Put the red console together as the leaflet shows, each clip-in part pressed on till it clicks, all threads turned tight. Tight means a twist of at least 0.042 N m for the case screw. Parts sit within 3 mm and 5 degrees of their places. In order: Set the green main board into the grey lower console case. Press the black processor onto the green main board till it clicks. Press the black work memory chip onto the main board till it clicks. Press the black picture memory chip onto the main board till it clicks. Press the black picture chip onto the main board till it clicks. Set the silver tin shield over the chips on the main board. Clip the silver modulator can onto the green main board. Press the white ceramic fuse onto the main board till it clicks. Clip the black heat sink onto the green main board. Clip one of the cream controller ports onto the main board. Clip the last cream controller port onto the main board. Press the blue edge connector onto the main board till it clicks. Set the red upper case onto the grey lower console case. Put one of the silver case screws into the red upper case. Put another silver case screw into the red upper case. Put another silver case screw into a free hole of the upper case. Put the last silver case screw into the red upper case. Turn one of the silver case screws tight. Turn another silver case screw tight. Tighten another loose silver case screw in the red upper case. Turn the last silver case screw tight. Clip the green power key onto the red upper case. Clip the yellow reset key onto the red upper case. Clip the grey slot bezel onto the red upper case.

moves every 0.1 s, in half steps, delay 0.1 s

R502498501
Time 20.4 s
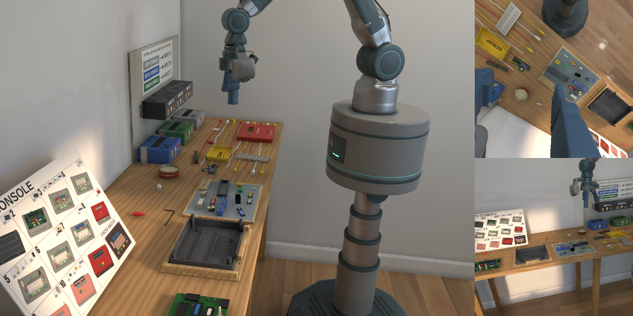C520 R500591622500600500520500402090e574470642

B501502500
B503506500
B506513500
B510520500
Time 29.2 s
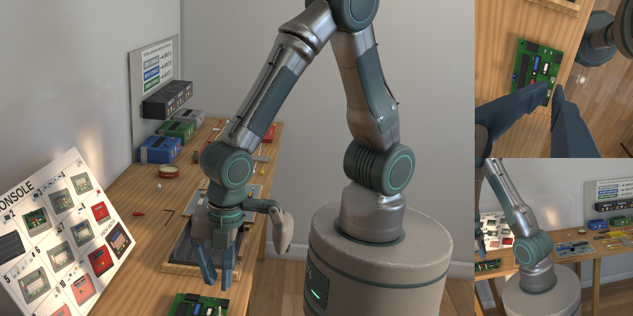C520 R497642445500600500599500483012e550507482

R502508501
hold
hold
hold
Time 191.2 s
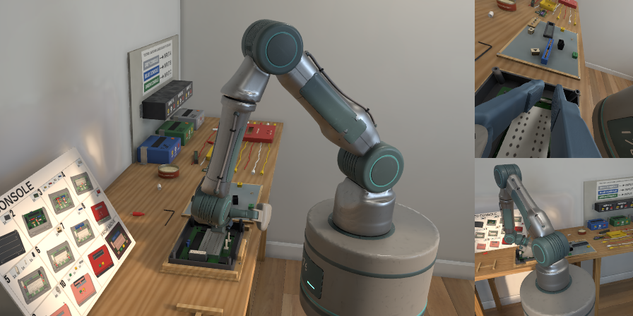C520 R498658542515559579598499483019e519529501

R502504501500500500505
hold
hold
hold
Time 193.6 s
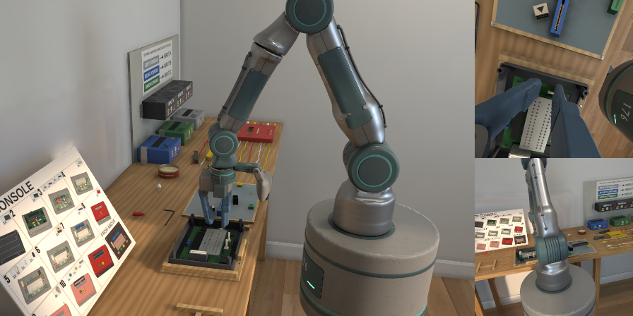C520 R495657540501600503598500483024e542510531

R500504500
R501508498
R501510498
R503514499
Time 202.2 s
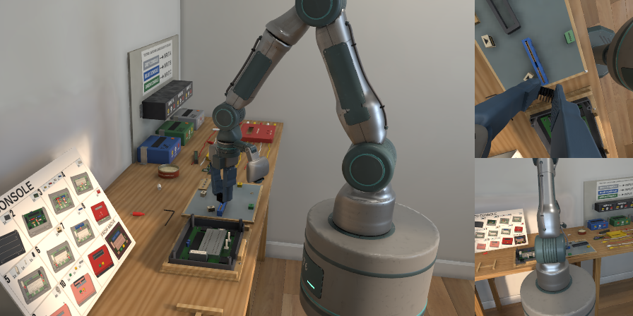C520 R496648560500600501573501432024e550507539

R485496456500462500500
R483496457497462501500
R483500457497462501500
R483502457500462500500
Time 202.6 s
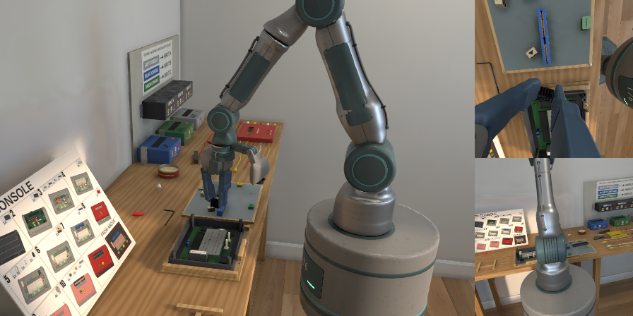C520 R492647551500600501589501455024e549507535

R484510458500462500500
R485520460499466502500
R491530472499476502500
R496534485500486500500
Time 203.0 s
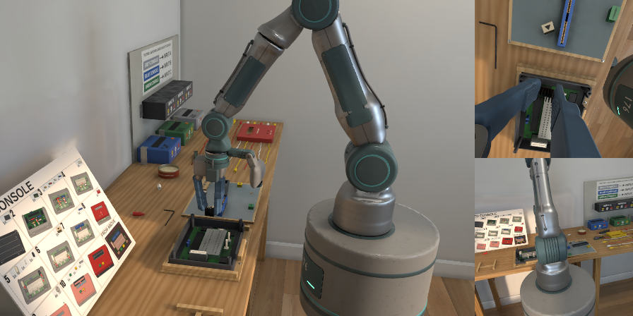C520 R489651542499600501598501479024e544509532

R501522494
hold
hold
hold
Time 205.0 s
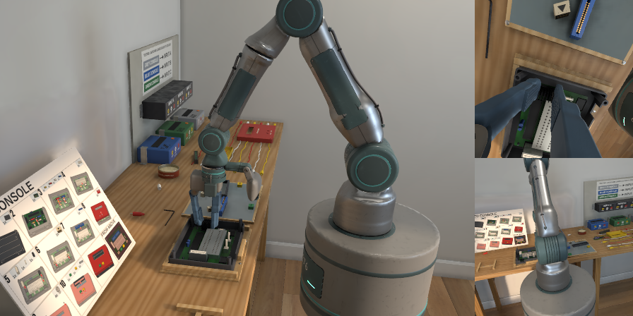C520 R488659541499600500599501485024e537513533

hold
hold
hold
R502508501
R502500501501500498510
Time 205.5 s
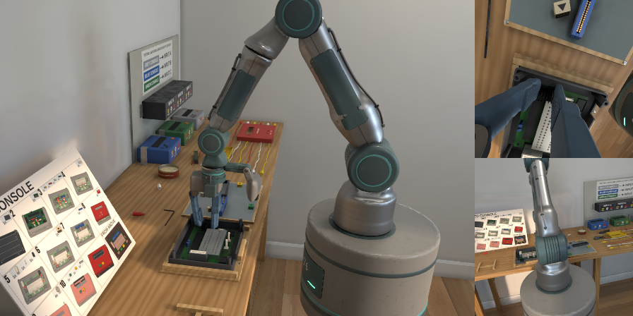C520 R488659541500600500599500485024e536513533

R502498501500500500505
hold
hold
R500496500
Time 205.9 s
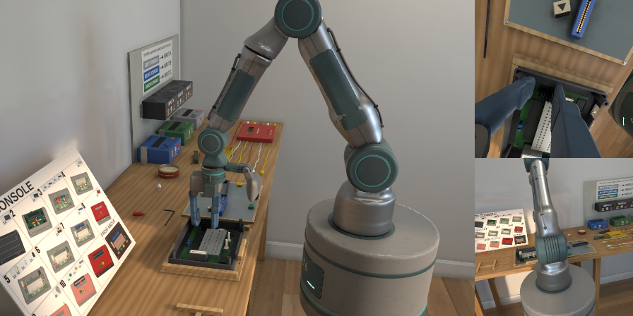C520 R488659541500600500599500485030e537513534

hold
hold
R501496498
R503494499
R503486499
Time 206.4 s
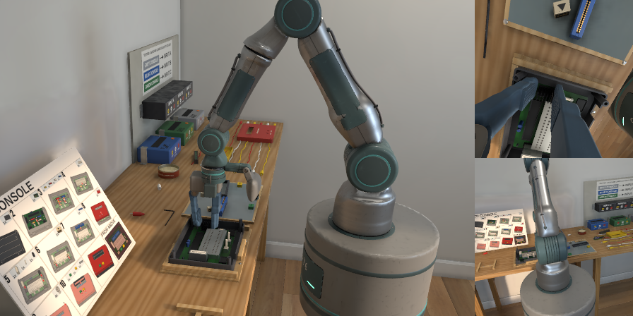C520 R488659541500600500599500485029e537513533

R502476501501502498500
R501464507502506496500
R500456513503512495497
R499458526507520490500
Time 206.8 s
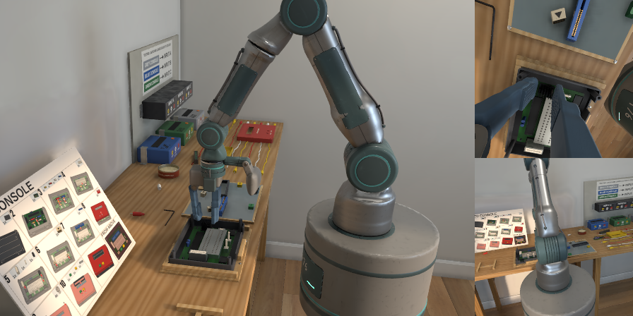C520 R488653542502600501598498481029e541511533

R499468535509528485500
R499480539508530482500
R499486539508530482500
R499490539508532482500
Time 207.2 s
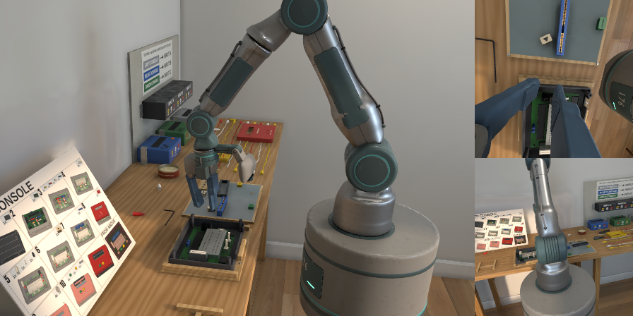C520 R487648550515599505591488460026e539512535

R499492539508532482500
R499494539508532482500
R500496538510530483500
R500496538510530483500
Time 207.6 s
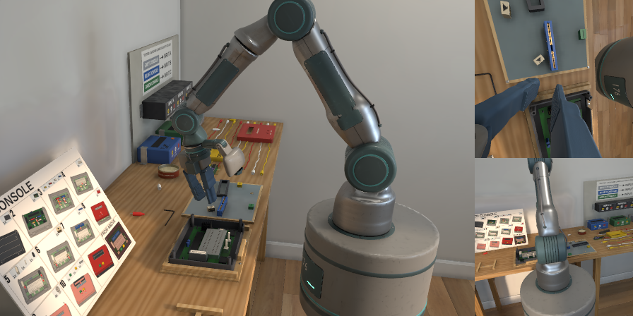C520 R486647559529595505577480439026e532517539

R500496538508532482500
R500494538508532482500
R498494537508530482500
R498496537508530482500
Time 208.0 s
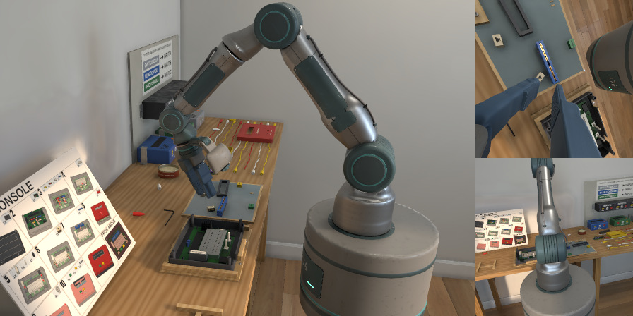C520 R486646567543590503558475422026e525523545

R500496538508530482500
R501496536510530483500
R499494535510532483500
R499494535508532482500
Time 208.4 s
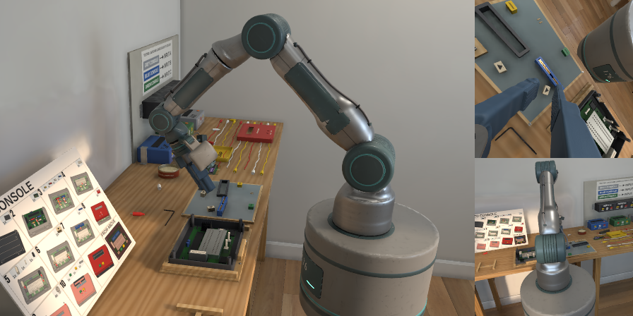C520 R485646575554584497535474410026e519530551

R498494537508530482500
R498496537508530482500
R499496535508532482500
R499496535508532482500
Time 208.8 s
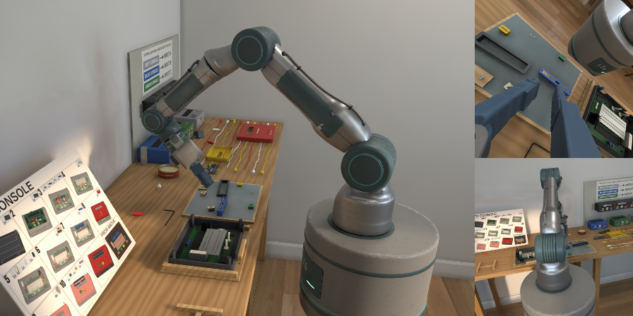C520 R484645583563576488509477403026e514539559

R497498534510530483500
R497500534508530482500
R497504534508530484500
R497512534508530484500
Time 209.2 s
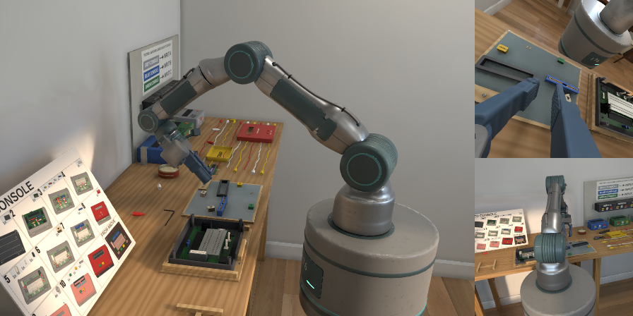C520 R483646590569569477485483403026e510550567

R499520530508528484500
R500530520505520489500
R501532512503510495500
R501520503503504499500
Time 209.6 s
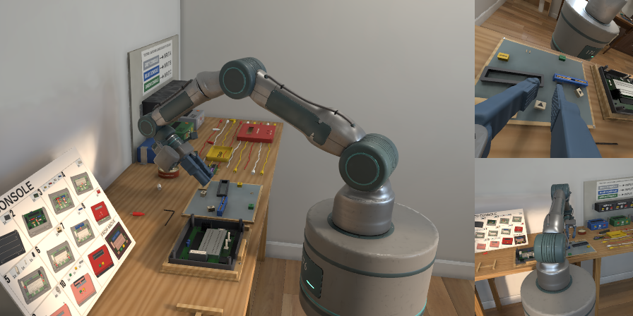C520 R482651595570564469469489406026e507561573

R503506499
hold
R503498499
hold
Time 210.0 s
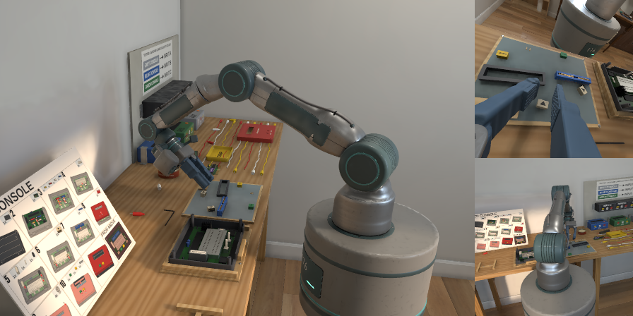C520 R482653596570564469468490406026e507562574

hold
R503510495500498500500
R503522493501496498500
R503526495
R502522496500498500500
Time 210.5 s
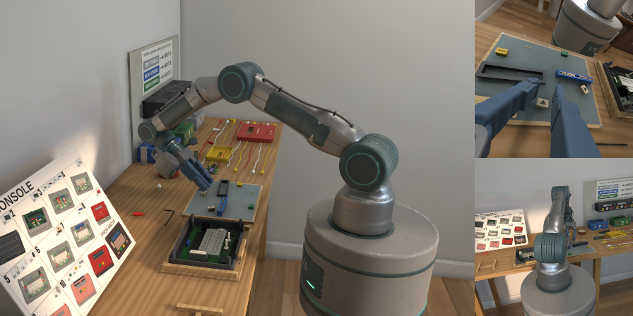C520 R482656595571564470470490405026e506564573

R503512499
R504504502
hold
hold
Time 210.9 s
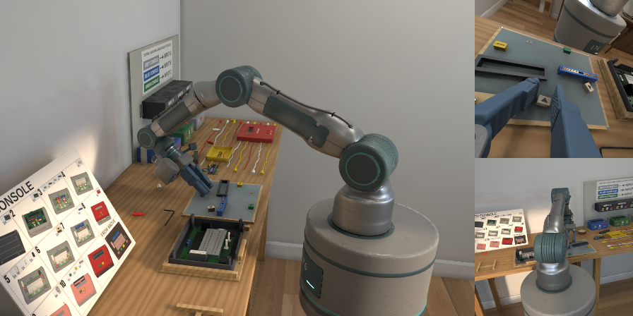C520 R482659595571564471470490405026e506565574

R503498499500500500490
hold
hold
hold
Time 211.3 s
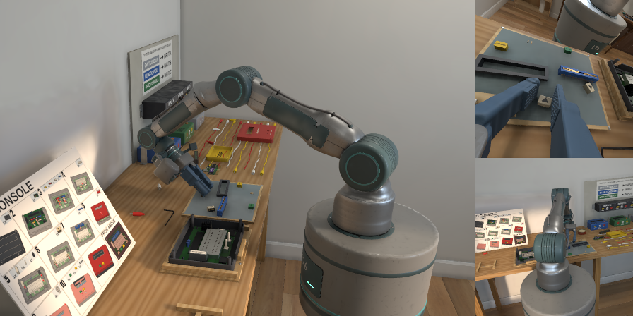C520 R482659595572563471470490405022e506566574

hold
hold
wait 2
R501486498
R503476495
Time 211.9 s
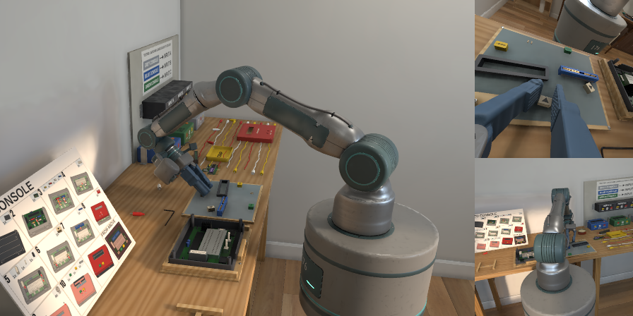C520 R482658595572563471470490405020e506565574

R507468481
R511466463500498500500
R512468435500496500500
R515476410500496500500
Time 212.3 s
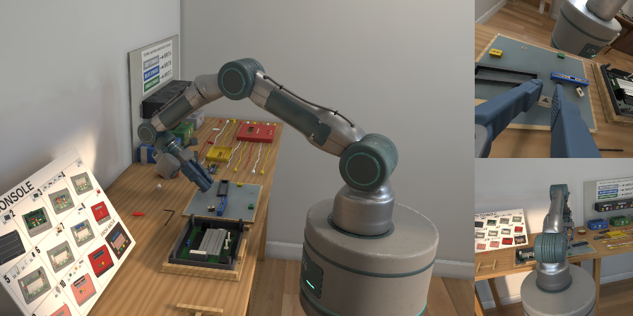C520 R484652588572564472472490405020e507557569

R518482398500496500500
R519484397
R521484397500498500500
R521484397499496502500
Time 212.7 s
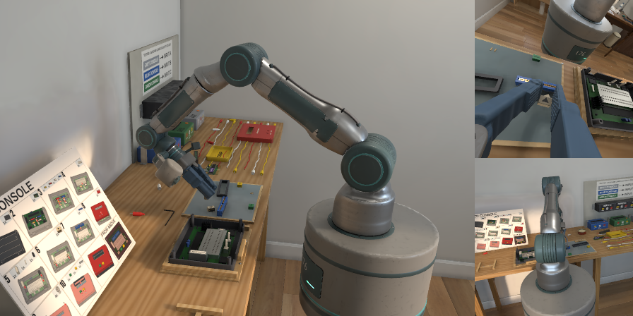C520 R488649567573564474474491404020e508545557

R520486395
R517486396498498499500
R519486397498496499500
R519486397
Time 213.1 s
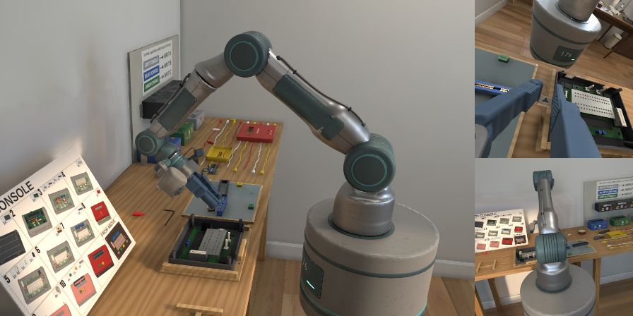C520 R492647545574564477478490403020e510538544

R519484397499498502500
R519484397500498500500
R519486397500496500500
R517488396
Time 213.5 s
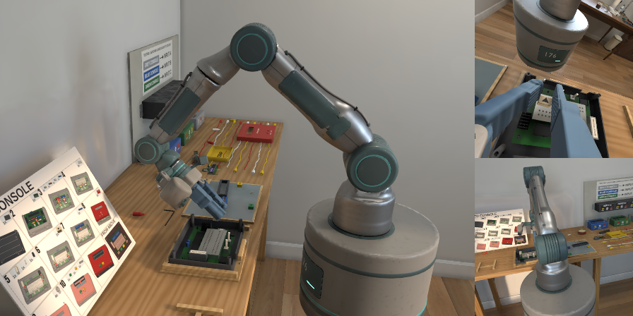C520 R496644524574564479481491402020e513532532

R519488397498498499500
R518492400497496501500
R515506415
R511520433
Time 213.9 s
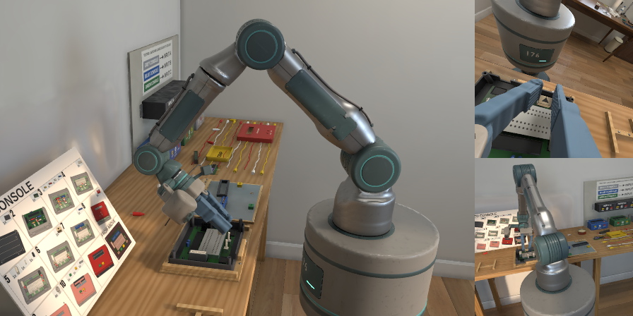C520 R500643503574564482484490402020e515530520

R508532460498500499500
R505534480
R503522495
hold
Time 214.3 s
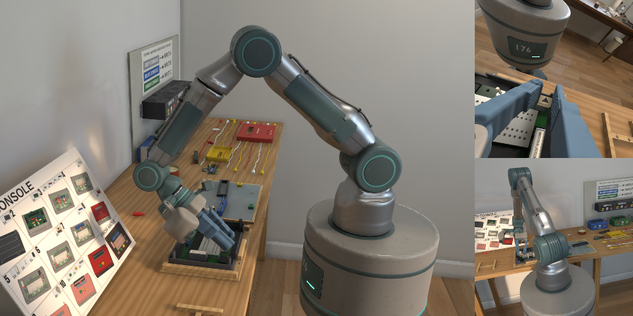C520 R501650498575563481484490402020e512534517

hold
hold
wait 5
R503508499
R503516499
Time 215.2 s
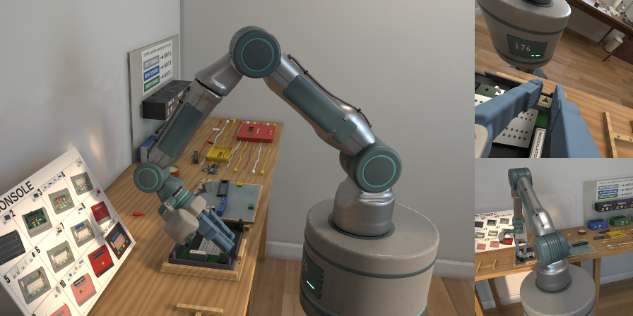C520 R501650498575564481484490402020e512534517

R502520501
R500518500
R502514501
R503508499
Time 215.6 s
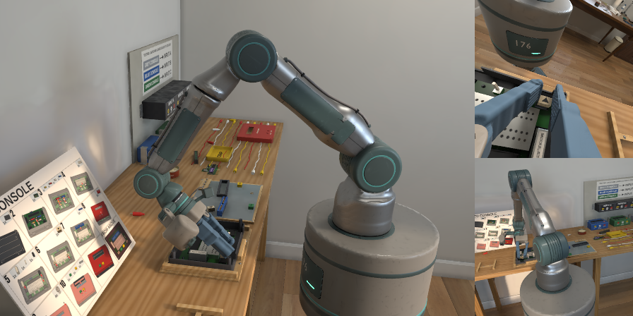C520 R501654498575563481484490402020e509537516

R503506499
R502504501500500500490
R502506501
R504506500
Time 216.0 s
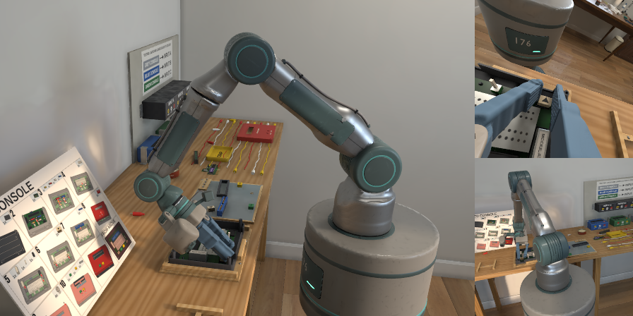C520 R501656498575564481484490402020e509538516

R505508498
R505512498
R505514498
hold
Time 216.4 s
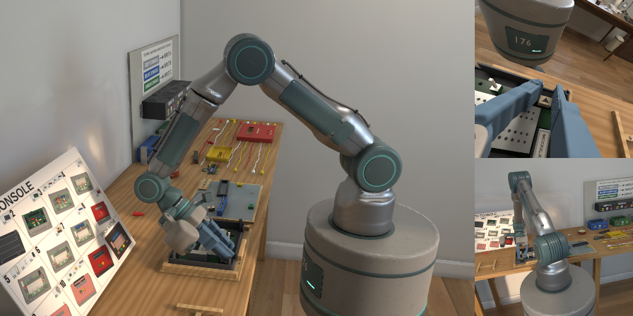C520 R501657498575564482484490402020e508538516

hold
R503504497
R501500498498500499510
R501498498498500499505
hold
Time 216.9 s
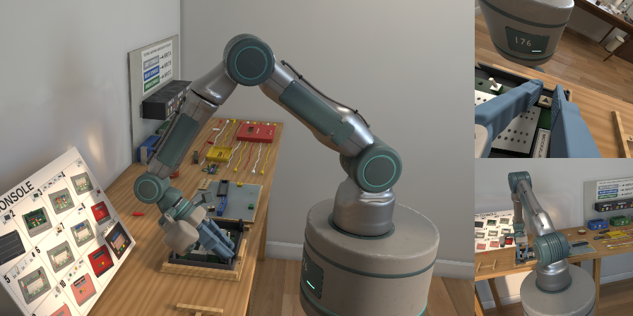C520 R501657498575563482484490402020e508538516

hold
hold
R503496499
R503494499
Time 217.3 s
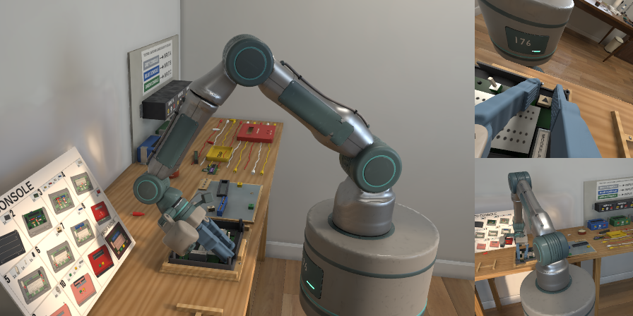C520 R501657497575563481484490402025e508538516

R503486499
R502476501
R500462504
R500450513500498500494
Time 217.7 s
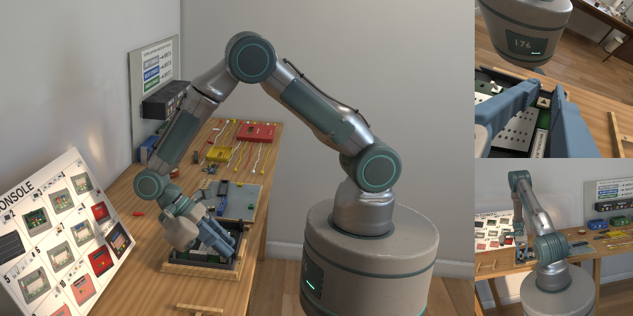C520 R501652498575563481484489402025e510535517

R497444540503492499500
R494448570503486497500
R491466591504482495500
R489484601505478494500
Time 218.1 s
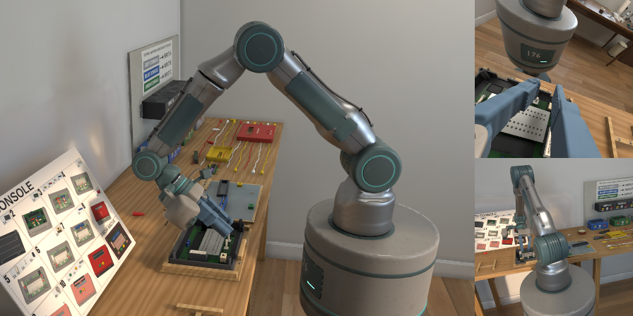C520 R499642510577563488492491401025e514531521

R489500605506476492500
R488506607505476494500
R488508607507476494500
R488508607507476494500
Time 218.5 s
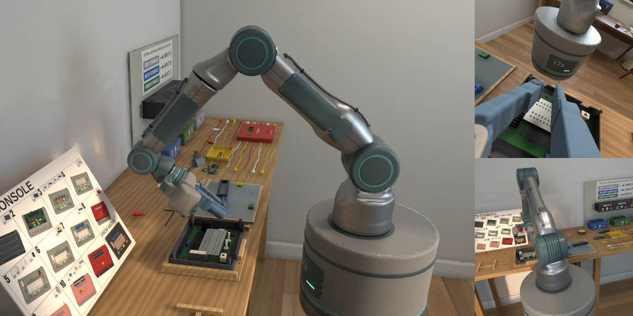C520 R496643533581559503508495400019e510535528

R488510607507476494500
R488508607506476496500
R489508605506476496500
R488510602507478494500
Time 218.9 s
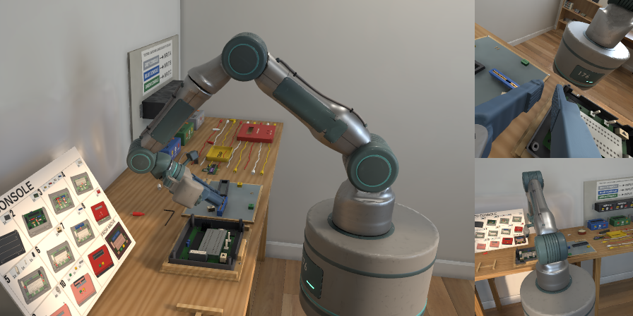C520 R493645555581556518523498403019e507540535

R489518590507480494500
R492524574505482498500
R496530547503488499500
R497532525503492499500
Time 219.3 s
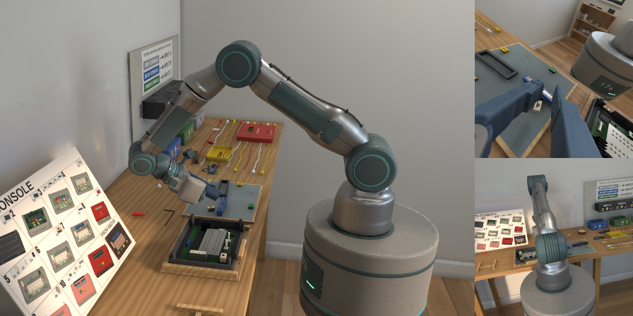C520 R491650571580553528534500406019e504545541

R500524509
hold
R503498499
hold
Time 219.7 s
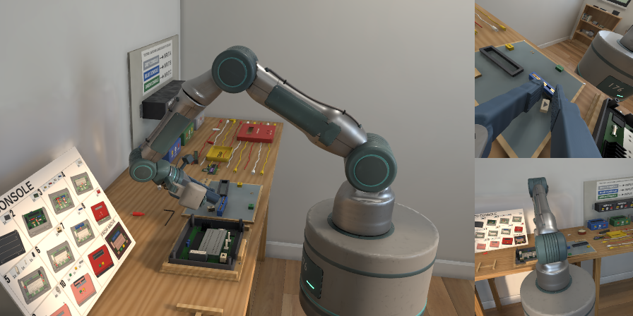C520 R490653572579553530536500407019e502548541

hold
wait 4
R502506496500502500500
R500516496
R501522498
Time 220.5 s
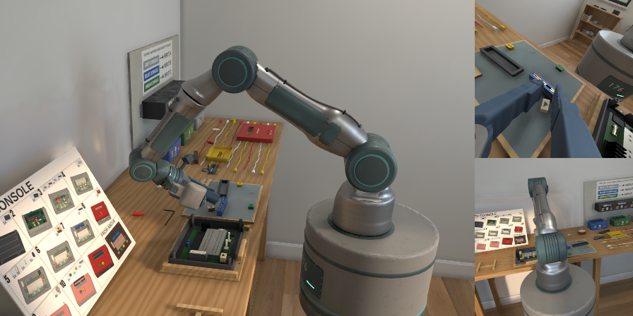C520 R490654572579553530535500406019e501549541

R501522498
R503514499
R502504501
hold
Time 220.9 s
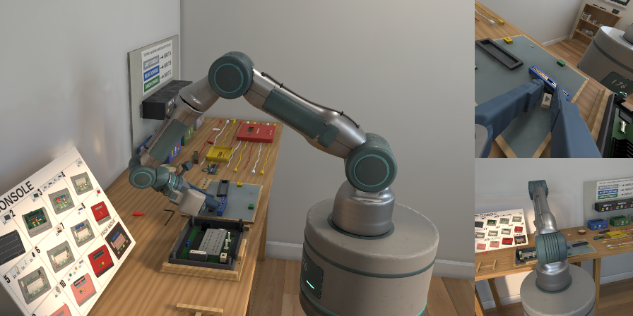C520 R490658572580553530535500406019e500552541

R500496500499500502490
hold
R503498499500500500500
hold
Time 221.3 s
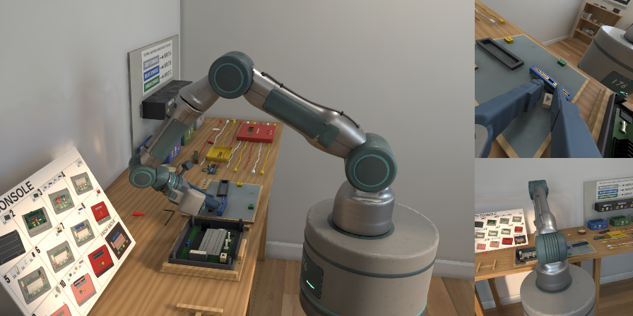C520 R490658572579553529535500406011e500551541

hold
hold
R503490499
R503478497
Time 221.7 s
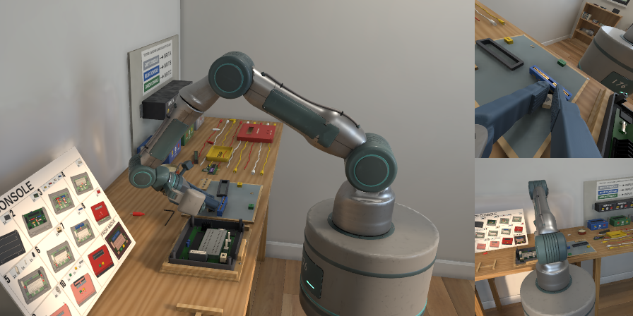C520 R490658572580553530535500406010e500551541

R506462492500494500500
R510452483500486500500
R514454474500476500500
R512472479500482500500
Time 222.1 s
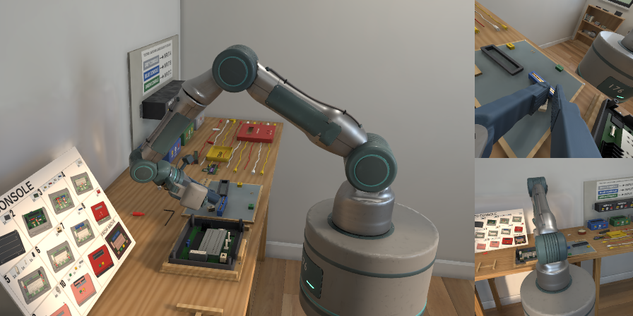C520 R491650570577553535541500409008e505543537

R505490489
hold
hold
hold
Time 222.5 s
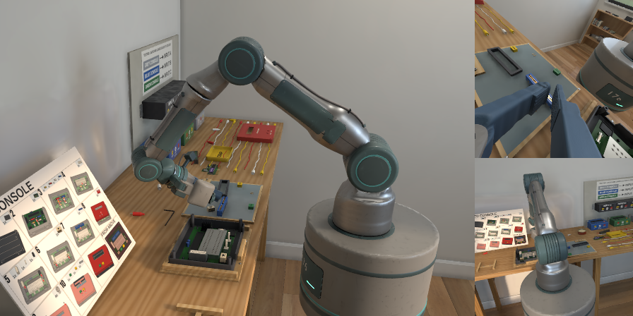C520 R492649568575553539547500412008e506542535

hold
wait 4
R497484507500500500510
R492472518
R493478521
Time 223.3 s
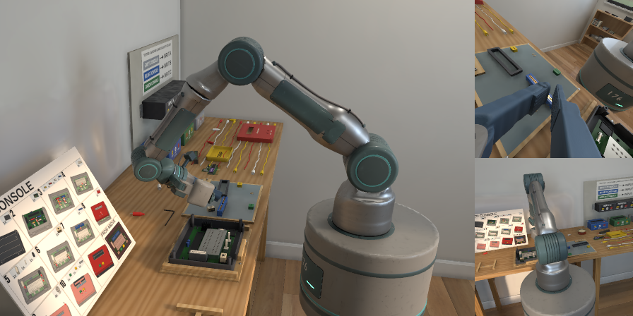C520 R491647569575553539546500411008e506541536

R495494515
R497500507
hold
R503498499
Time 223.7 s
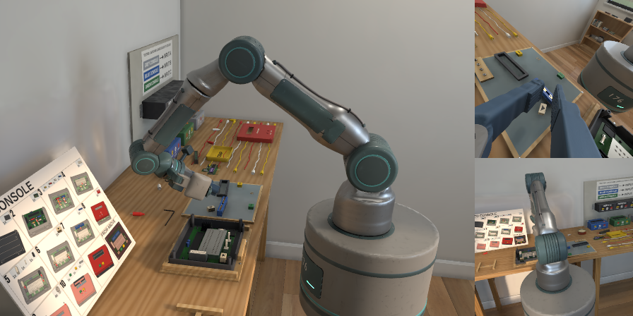C520 R489645572575553539546500411018e506541537

hold
hold
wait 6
R503514499502502501500
R503532499502504501500
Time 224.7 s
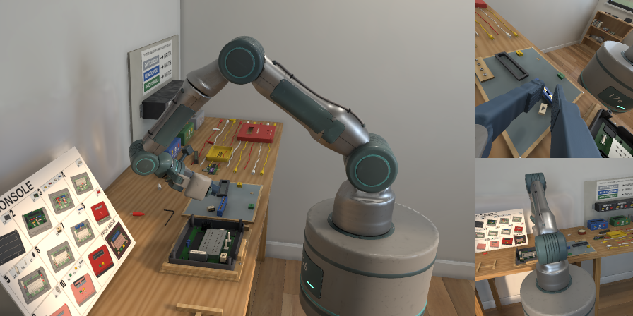C520 R490646572575553539546500411018e505542537

R503542499500504500500
R503542499
R504538500500502500500
R503528499
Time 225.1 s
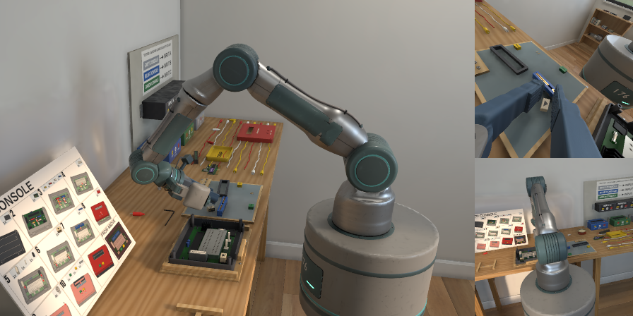C520 R490655572576553538544500410018e502549539

R502514501
hold
hold
R503498499499500502491
